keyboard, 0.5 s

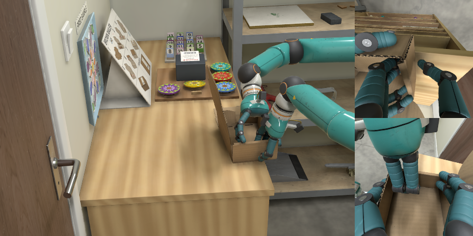R 216 744 1191, 5 58 -81, -96 -21 -21, 100, tips 0 -60 145, 12 59 146, -12 56 147. L 216 774 1167, -31 94 11, 1 11 -99, 20, tips 0 16 145, 12 -22 147, -12 -20 147. Base. Camera 801, -2 48 88, 100 4 0

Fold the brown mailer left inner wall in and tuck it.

R> x16 thumb 0 4 0 index 0 -2 0 middle 0 -6 1 L> x1 index 0 3 0 middle 0 2 0
